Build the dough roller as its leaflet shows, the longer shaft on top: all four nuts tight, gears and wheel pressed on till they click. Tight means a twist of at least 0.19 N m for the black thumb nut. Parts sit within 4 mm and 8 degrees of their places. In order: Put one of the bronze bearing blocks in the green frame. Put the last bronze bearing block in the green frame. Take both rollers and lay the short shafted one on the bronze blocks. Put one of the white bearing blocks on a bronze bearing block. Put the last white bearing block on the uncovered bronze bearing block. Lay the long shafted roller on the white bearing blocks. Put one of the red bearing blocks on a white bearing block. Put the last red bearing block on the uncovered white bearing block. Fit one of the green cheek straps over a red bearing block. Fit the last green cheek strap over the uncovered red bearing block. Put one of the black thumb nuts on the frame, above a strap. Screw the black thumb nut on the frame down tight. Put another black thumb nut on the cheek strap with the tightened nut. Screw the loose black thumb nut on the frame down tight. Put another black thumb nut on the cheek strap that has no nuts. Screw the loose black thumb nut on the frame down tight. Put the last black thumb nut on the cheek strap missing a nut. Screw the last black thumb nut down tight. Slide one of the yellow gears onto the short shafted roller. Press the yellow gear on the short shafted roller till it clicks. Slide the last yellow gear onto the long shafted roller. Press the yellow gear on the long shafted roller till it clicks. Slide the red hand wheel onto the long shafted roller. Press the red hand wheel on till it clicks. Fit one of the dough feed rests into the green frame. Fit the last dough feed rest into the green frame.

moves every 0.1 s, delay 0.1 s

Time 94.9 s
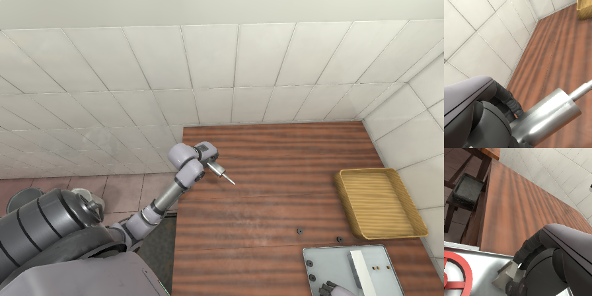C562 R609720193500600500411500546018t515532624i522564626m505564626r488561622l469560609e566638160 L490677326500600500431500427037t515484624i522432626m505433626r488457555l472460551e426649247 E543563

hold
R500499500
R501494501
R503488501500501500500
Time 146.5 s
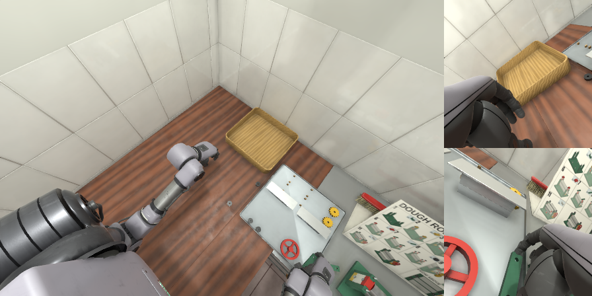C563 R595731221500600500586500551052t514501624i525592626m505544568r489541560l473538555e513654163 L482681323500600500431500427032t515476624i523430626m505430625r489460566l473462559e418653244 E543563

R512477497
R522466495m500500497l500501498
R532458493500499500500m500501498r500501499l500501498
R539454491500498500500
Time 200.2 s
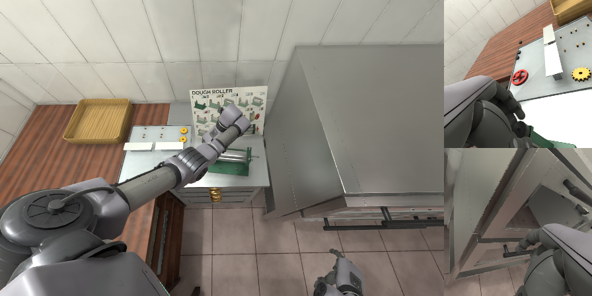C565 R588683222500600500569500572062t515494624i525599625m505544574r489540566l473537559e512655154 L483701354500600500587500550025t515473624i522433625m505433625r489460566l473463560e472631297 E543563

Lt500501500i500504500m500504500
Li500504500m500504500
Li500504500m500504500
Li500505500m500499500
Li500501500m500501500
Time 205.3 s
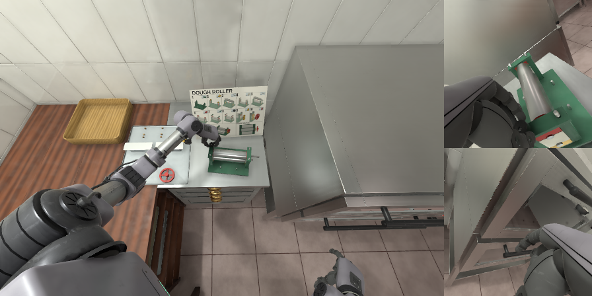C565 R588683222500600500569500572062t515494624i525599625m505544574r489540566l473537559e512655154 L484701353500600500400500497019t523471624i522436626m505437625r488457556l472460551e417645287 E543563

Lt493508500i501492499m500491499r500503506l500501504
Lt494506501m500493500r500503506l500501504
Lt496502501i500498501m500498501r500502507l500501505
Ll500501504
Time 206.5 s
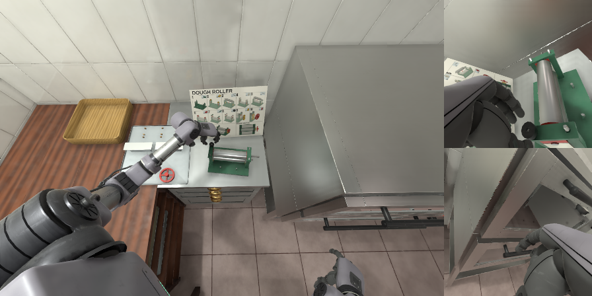C565 R588683222500600500569500572062t515494624i525599625m505544574r489540566l473537559e512655154 L482695354500600500408500462033t515477625i523429625m505429625r489460566l473462559e412646281 E543563

L462499515500467500500
L457500517500467500500
L455501517500467500500
L455501517500468500500
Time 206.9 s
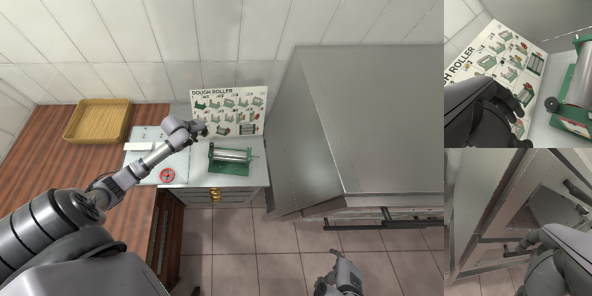C565 R588683222500600500569500572062t515494624i525599625m505544574r489540566l473537559e512655154 L467694360500600500437500423033t515477625i523429625m505429625r489460566l473462559e401644278 E543563

L455501517500468500500
L457501517500469501500
L461502515500472501500
L471501511500479500500
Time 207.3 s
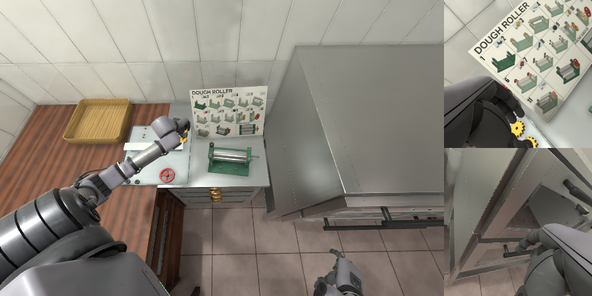C565 R588683222500600500569500572062t515494624i525599625m505544574r489540566l473537559e512655154 L447694368500600500479500402033t515477625i523429625m505429625r489460566l473462559e393639279 E543563

L480501507500486500500
L491501504500493501500
hold
L500500500
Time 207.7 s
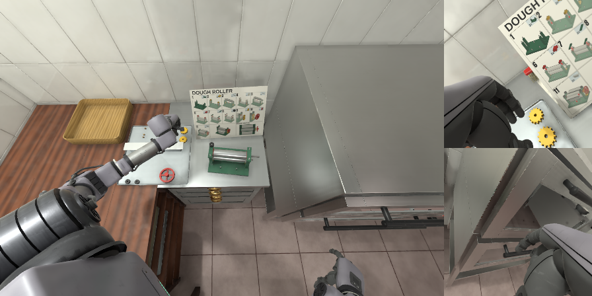C565 R588683222500600500569500572062t515494624i525599625m505544574r489540566l473537559e512655154 L438694372500600500502500400033t515477625i523429625m505429625r489460566l473462559e391637280 E543563

hold
B499500501
B496501508
B490503521
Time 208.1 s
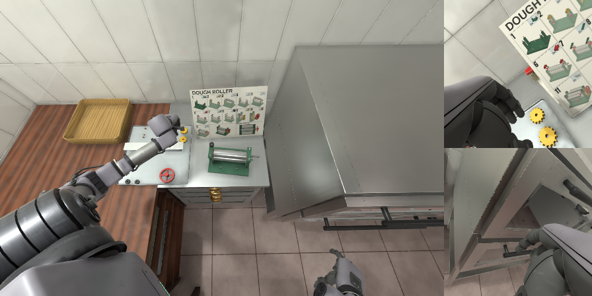C565 R588683222500600500569500572062t515494624i525599625m505544574r489540566l473537559e512655154 L438694372500600500502500400033t515477625i523429625m505429625r489460566l473462559e391637280 E543563

B483505536
B476506549
B470506560
B466506568
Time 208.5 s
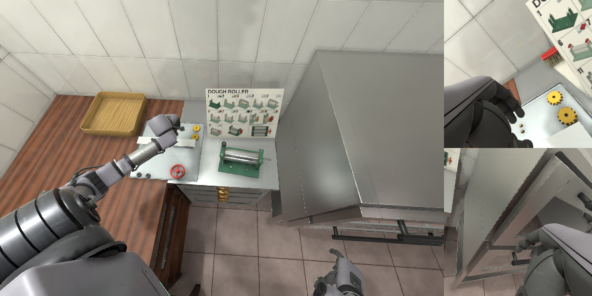C563 R595680225500600500568500573062t515494624i525599625m505544574r489540566l473537559e520653156 L443692372500600500504500400033t515477625i523429625m505429625r489460566l473462559e394635278 E543563

B464507571
B465507571
B466507569
B468506565
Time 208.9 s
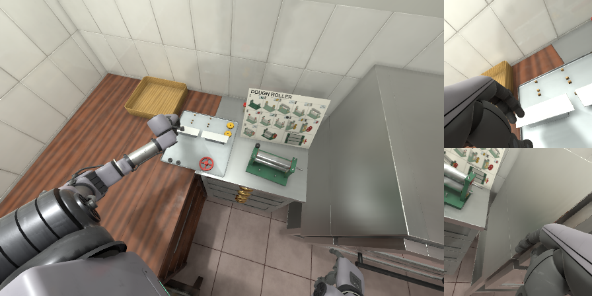C563 R593680230500600500567500574062t515494624i525599625m505544574r489540566l473537559e519652161 L439691376500600500505500400033t515477625i523429625m505429625r489460566l473462559e394634284 E543563

B473506554
L502500500 B479505543
B486503529
B493501515
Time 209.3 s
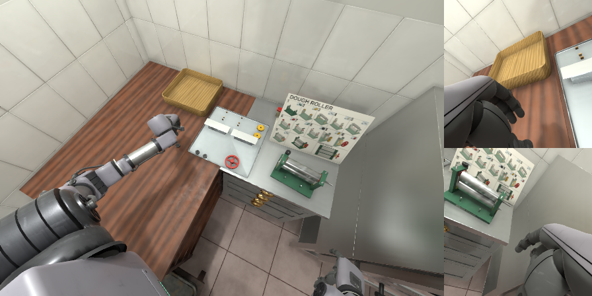C562 R592677231500600500567500574062t515494624i525599625m505544574r489540566l473537559e518650161 L438689377500600500505500400033t515477625i523429625m505429625r489460566l473462559e393631284 E543563

hold
hold
hold
hold
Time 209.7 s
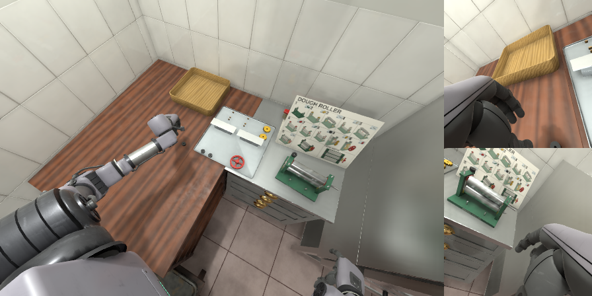C563 R591682221500600500568500573062t515494624i525599625m505544574r489540566l473537559e516655152 L439694369500600500504500400033t515477625i523429625m505429625r489460566l473462559e393636277 E543563

hold
L500507500
L500517500
L501530500
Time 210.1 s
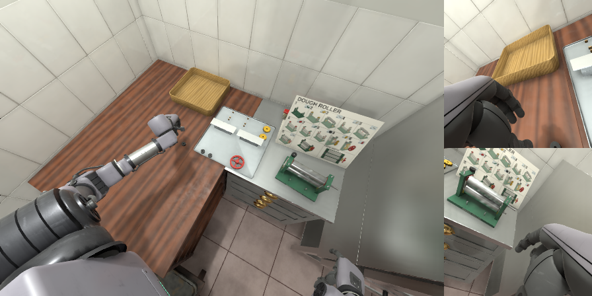C563 R591682221500600500568500573062t515494624i525599625m505544574r489540566l473537559e516654152 L438695369500600500504500400033t515477625i523429625m505429625r489460566l473462559e394637276 E543563

L501539501
L501548501
L501550501501499500500
L501549500
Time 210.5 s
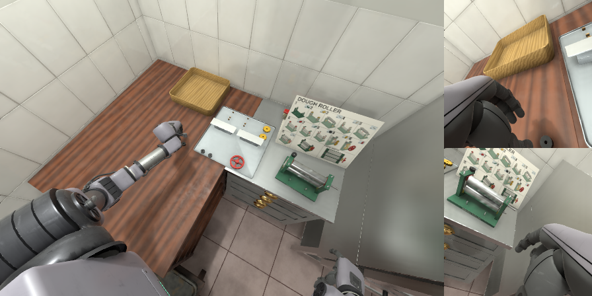C563 R591682221500600500568500573062t515494624i525599625m505544574r489540566l473537559e516654152 L439711369500600499504499400033t515477625i523429625m505429625r489460566l473462559e403644273 E543563

L502541500
L501531500
L501521500
L499513500
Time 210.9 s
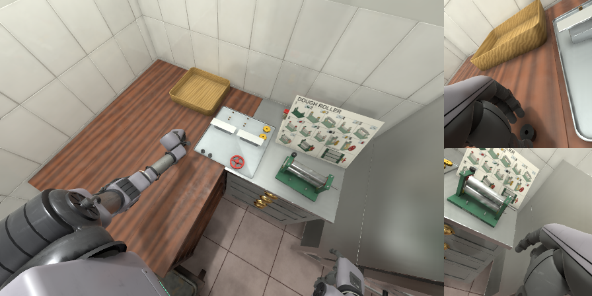C563 R591682221500600500568500573062t515494624i525599625m505544574r489540566l473537559e516654152 L439729369500600500504500400033t515477625i523429625m505429625r489460566l473462559e416648274 E543563

L499507500
L500503500
hold
hold
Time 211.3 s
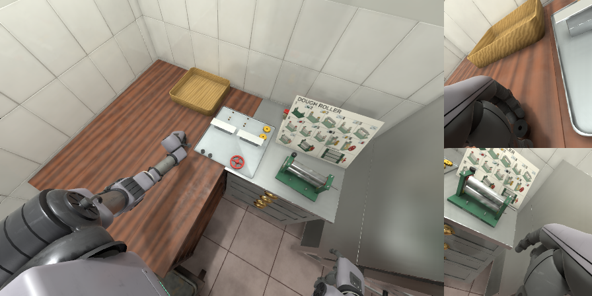C563 R591682221500600500568500573062t515494624i525599625m505544574r489540566l473537559e516655152 L439733369500600500505500400033t515477625i523429625m505429625r489460566l473462559e419648275 E543563

hold
hold
hold
L501499500
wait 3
